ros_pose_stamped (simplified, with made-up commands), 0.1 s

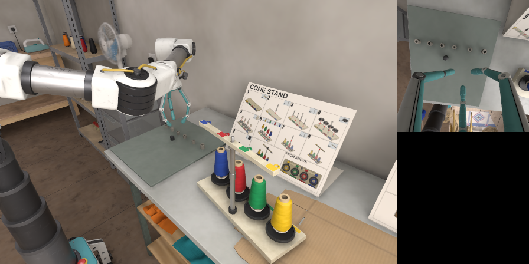R 603 -174 147, -1 0 -100, -37 -93 1, 48, tips 0 -31 200, 26 15 199, -27 15 200. Base. Camera 73 -961 630, 55 67 -50, 75 -66 -6
pose: {position: {x: 0.6031, y: -0.1742, z: 0.1472}, orientation: {x: 0.982, y: -0.191, z: -0.003, w: 0.002}}
gripper: {position: 0.0484}
thumb: {thumb_x: 0.0000, thumb_y: -0.0307, thumb_z: 0.1997}
index: {index_x: 0.0262, index_y: 0.0151, index_z: 0.1993}
middle: {middle_x: -0.0267, middle_y: 0.0154, middle_z: 0.1997}
base: {forward: 0.0000, left: 0.0000, turn_left: 0.000}

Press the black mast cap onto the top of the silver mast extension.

pose: {position: {x: 0.6175, y: -0.1235, z: 0.1089}, orientation: {x: 0.971, y: -0.237, z: 0.001, w: -0.002}}
gripper: {position: 0.0483}
thumb: {thumb_x: 0.0000, thumb_y: -0.0311, thumb_z: 0.1996}
index: {index_x: 0.0258, index_y: 0.0151, index_z: 0.1994}
middle: {middle_x: -0.0271, middle_y: 0.0157, middle_z: 0.1998}
base: {forward: 0.0001, left: 0.0000, turn_left: 0.000}
